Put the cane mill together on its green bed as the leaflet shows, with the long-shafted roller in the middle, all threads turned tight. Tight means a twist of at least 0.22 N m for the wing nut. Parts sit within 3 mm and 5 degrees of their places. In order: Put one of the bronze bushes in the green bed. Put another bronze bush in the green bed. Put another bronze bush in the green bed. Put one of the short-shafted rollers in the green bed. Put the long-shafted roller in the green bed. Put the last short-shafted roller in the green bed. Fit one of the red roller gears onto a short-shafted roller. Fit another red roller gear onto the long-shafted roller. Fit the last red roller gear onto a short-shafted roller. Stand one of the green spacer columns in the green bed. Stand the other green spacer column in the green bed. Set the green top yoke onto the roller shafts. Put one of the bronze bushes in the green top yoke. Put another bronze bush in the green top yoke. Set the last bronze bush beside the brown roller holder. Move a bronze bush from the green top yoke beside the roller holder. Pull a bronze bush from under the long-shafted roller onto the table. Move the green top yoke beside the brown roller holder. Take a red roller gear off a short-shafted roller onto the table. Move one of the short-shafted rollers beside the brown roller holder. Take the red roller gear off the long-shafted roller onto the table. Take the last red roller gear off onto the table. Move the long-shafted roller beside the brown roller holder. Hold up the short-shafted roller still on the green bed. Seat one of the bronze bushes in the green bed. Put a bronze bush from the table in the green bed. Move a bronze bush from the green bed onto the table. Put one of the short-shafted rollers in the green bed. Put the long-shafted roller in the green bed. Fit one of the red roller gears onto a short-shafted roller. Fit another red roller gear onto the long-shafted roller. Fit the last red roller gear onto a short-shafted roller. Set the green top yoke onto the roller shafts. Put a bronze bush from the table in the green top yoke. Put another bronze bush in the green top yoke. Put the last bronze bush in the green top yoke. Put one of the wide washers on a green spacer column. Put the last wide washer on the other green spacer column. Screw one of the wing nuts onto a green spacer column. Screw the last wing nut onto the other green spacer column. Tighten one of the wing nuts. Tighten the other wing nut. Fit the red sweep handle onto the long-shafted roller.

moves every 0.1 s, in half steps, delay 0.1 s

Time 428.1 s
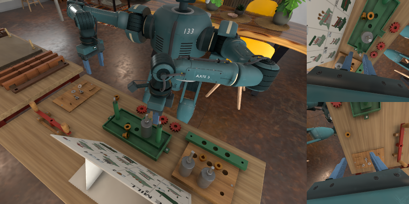C546 R433618417499600499448498415070e401575484 L503619347501600498531502595030e577573353

L467514533500504500500e470498505
L483512519
L492508508
L498506502
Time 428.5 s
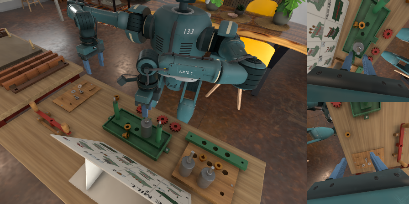C546 R433618417499600499448498415070e401576484 L495622355501600498533501594030e570573354

hold
hold
hold
hold
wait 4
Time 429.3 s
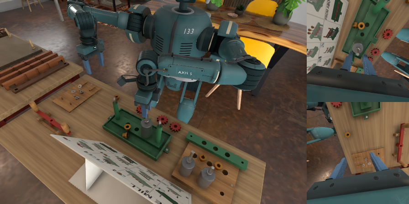C546 R433618417499600499448498415070e401576484 L495623355501600498533501594030e570573354

L500500498
L500502498
hold
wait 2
L500506500502510502500
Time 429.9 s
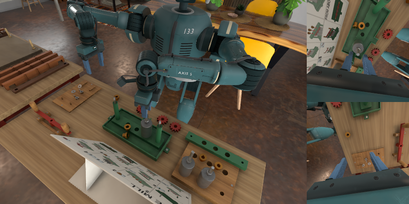C546 R433618417499600499448498415070e401576484 L495623355501600498533501594030e570573354

L502516500502520502500
L502528498500518500500
L502536500500510500500
L500540502
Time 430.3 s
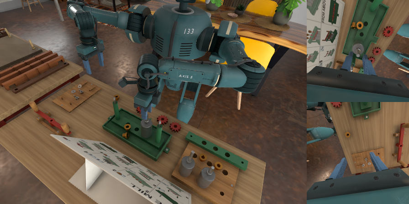C546 R433618417499600499448498415070e401576484 L495626354500600499543501591030e570576354

L500540500
L500536500
L500528500
L500518500
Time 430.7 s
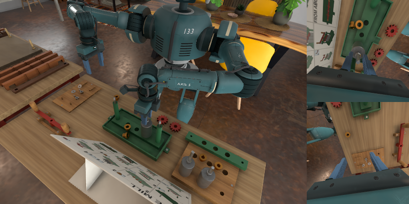C546 R433618417499600499448498415070e401576484 L495635355500600500544500590030e571580353

L500512500
hold
hold
L500500500500500500470
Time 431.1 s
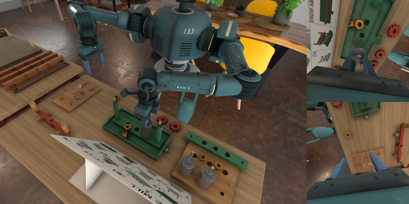C546 R433618417499600499448498415070e401576484 L495638355500600500544500590030e571582353

hold
hold
hold
hold
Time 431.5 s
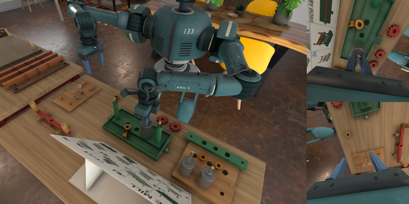C546 R433618417499600499448498415070e401576484 L495638355500600500544500590017e571582353

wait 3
L500498498
L500494498
L500492498
L500488500
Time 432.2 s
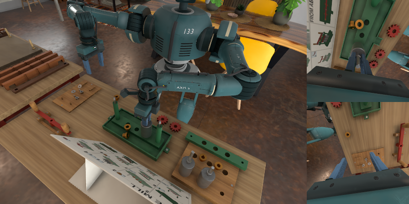C546 R433618416499600499448498415070e401576484 L495638355500600500544500590016e571582353

L500484500
L500480500
L500480500
L500482502
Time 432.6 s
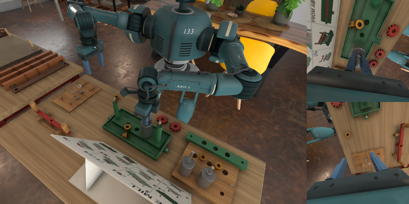C546 R433618416499600499448498415070e401576484 L495636354500600500544500590016e571581353

L500478502
L500478502
L500480500e500484502
L500484500
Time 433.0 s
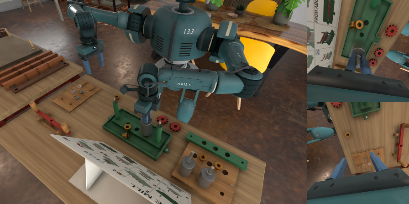C546 R433618416499600499448498415070e401576484 L495633355500600500544500590016e571580353

L500484500
L500484502
L500484502
L500484500
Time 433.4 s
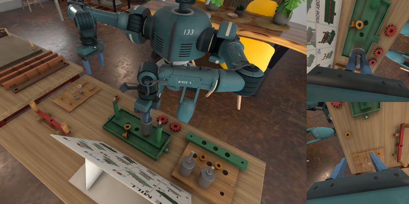C546 R433618416499600499448498415070e401576484 L495631355500600500544500590016e571578353

hold
hold
L500492502
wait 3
L500482500
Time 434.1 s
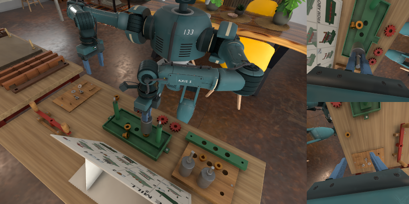C546 R433618416499600499448498415070e401576484 L495630355500600500544500590016e571578354

L502470502
L504462504
L508464508
L520470511
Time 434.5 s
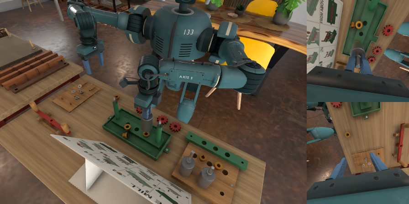C546 R433618416499600499448498415070e401576484 L495625355500600500544500590016e571576354

L533476515
L545484516
L553488516
L558494512e556494498
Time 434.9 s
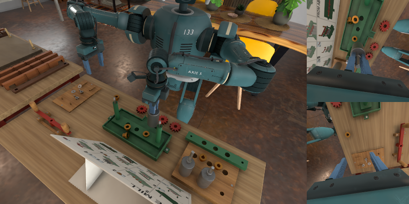C546 R433618416499600499448498415070e401576484 L503622358500600500544501590016e577574353

L560498504e558496500
L560502496e558502502
L558506490e558508504
L557506484498500500500e556510506
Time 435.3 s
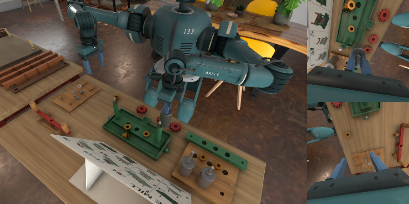C546 R433618416499600499448498415070e401575484 L516623358500600500544500590016e590574353

L557508476e560506510
L555508468
L549510464
L535510469
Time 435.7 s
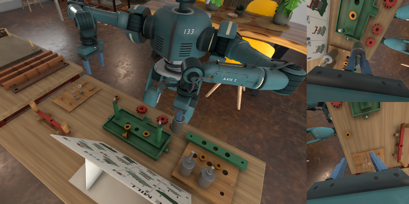C546 R433618416499600499448498415070e401576484 L528627352499600499544501590016e603577355

L521508477
L511504486
L506502492
hold
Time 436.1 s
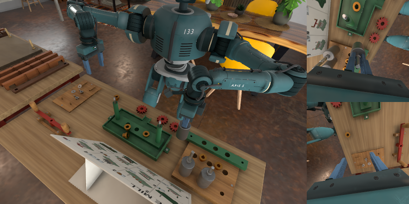C546 R433618416499600499448498415070e401576484 L533630348500600499544501590016e608579356

hold
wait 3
L498492502
hold
hold
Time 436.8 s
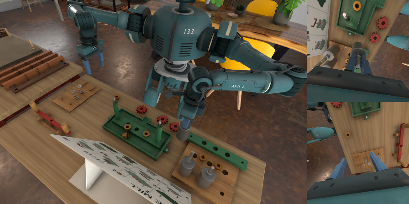C546 R433618416499600499448498415070e401576484 L533630347500600499544501590016e608579356

L500492502
hold
R500498500500500500474
R502492498500502500500
R506486494500504500500
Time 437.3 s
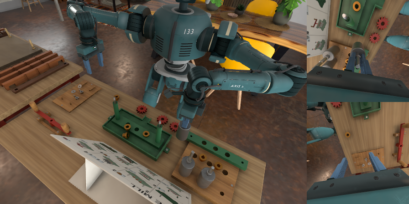C546 R433617416499600499448499415061e401576484 L532630348500600499544501590016e608579356

R511484484500506500500
R519486473500510500500
R529494461500516500500
R536500451500520500500
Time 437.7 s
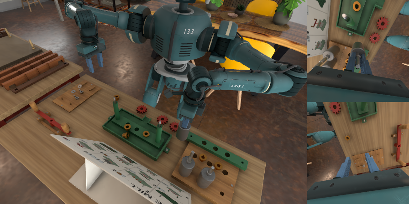C546 R436614412499600499442499418044e401573479 L532630348500600499544501590016e608579356

R544506440500522500500
R550514432500524500500e515470413
R555520424498526500500e521472409
R557524422498528500500e529478405
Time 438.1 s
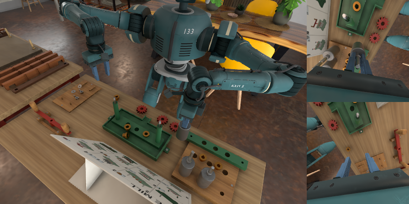C546 R446616398499600500429499429044e403567462 L532630348500600499544501590016e608579356

R557528422498528498500e535486407
R555532422498526498500
R551534426498524500500
R548534434500524500500
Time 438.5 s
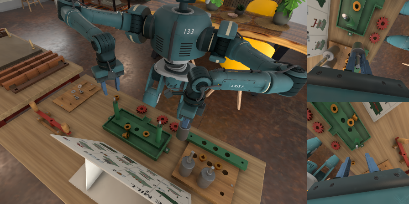C546 R459623381499600499416499445044e410563442 L532630348500600499544501590016e608579356

R542534442500522500500
R536536449498518500500
R530536457498514500500
R525536465498512500500
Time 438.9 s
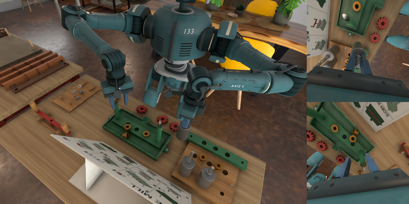C546 R468631368499600500409499458044e419566427 L532630348500600499544501590016e608579356

R521536471498512500500
R517538477500510498500
R513540484500508498500
R508540488498506500500
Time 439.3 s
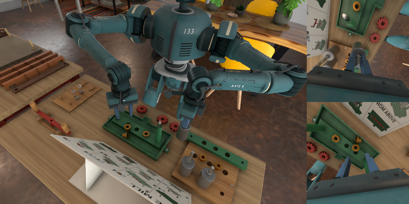C546 R472639362500600500406500466044e424570420 L532630348500600499544501590016e608579356

R506536494
R504530498
R502522498500500500500
R500512500
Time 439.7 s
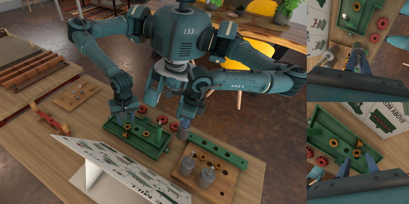C546 R473646361500600499405499468044e426574417 L532630348500600499544501590016e608579356

hold
hold
R500500502
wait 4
R502512500
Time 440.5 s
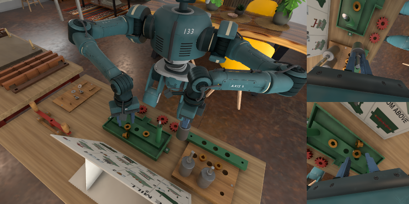C546 R473648361500600499405499468044e426575417 L532630348500600499544501590016e608579356

R504524500e506506494
R504530500
R504528500
R502522502
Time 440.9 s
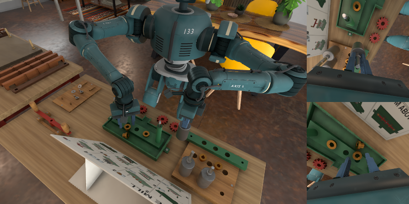C546 R474652360500600500405499468044e427576416 L532630348500600499544501590016e608579356

R500512500
R500504500
hold
R500498502500500500460
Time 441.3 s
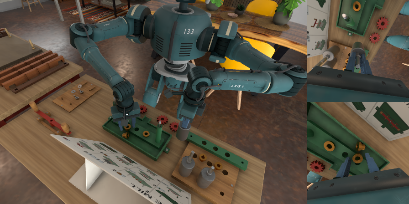C546 R474655360500600500405499468044e427578415 L532630348500600499544501590016e608579356

R500500502500500500460
R500500500500500500460
hold
hold
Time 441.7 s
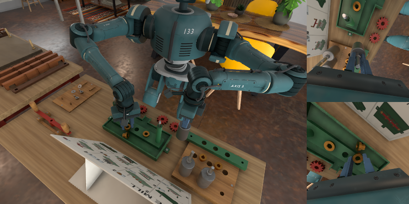C546 R474655360500600500405499468029e427578415 L532630348500600499544501590016e608579356

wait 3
R500488502
R500474502
R500458500500506500500
R500452502500514500500
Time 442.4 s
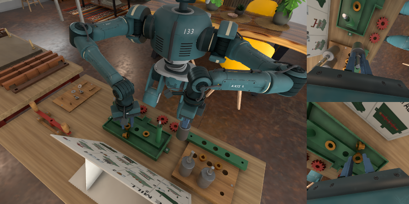C546 R474653361499600500405499468029e427577415 L532630348500600499544501590016e608579356

R500452502500532500500
R500458504500552500500
R498468506500566500500
R498478508498576500500
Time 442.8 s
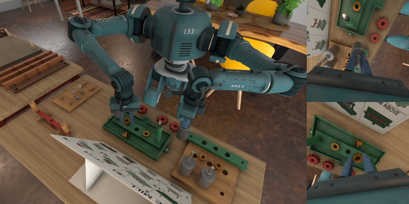C546 R474643361499600500400499491029e427572417 L532630348500600499544501590016e608579356

R496486510500580500500e498478508
R496492510500580500500
R498498510500580500500
R498502512500580500500
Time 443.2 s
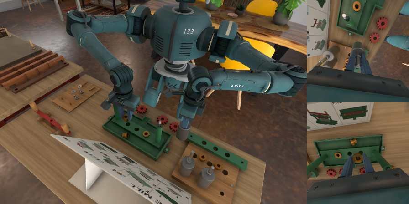C546 R473640363500600500412500547029e426568418 L532630348500600499544501590016e608579356

R499508514498580500500
R497516518498578500500
R497526518500564500500
R497534516500548498500
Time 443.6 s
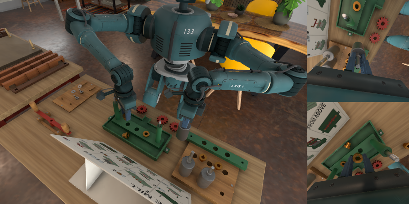C546 R473642366499600499454500589029e425566420 L532630348500600499544501590016e608579356

R498536512500528498500e500506498
R500532508500510500500e502506496
R500522504
R498512502500500500500
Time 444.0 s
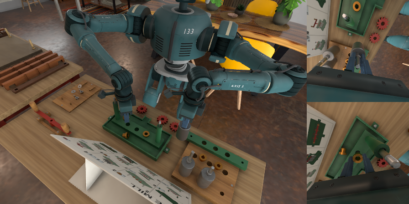C546 R473649368500600499476501597029e425568420 L532630348500600499544501590016e608579356

R498504500
R500500500
hold
hold
hold
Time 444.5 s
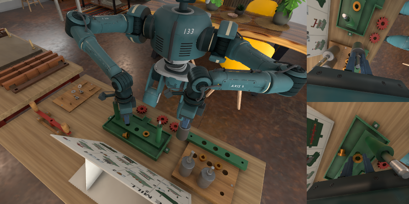C546 R472651368500600499476501597029e425569419 L532630348500600499544501590016e608579356

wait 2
R502500502
R504502502
R506506502
R504508500
R502510500
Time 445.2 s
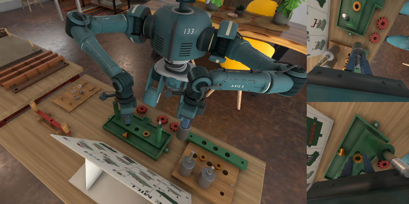C546 R473652368500600499476501597029e425569419 L532630348500600499544501590016e608579356

R502510502
R500510502500502500500
R500510502
R500510500500508500500
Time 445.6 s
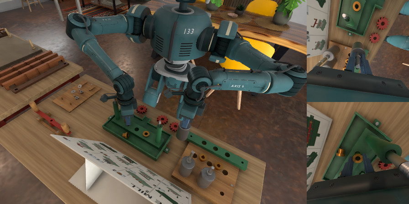C546 R474654368500600499476500597029e425570418 L532630348500600499544501590016e608579356

R500510500498516500500
R500510500498514500500
R500510502500508500500
R500510502
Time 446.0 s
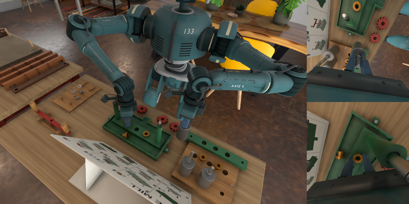C546 R473656368500600499484501599029e425572418 L532630348500600499544501590016e608579356

R500510502
R500510500
R500508500
R500504500
